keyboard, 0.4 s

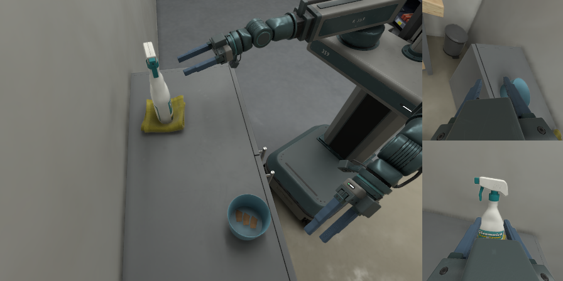R -79 481 584, -92 21 -34, -34 0 94, 52. L 241 579 131, -61 62 -49, -76 -63 15, 50. Camera 681, 0 84 55, 100 0 0

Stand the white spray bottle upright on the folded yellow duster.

esc
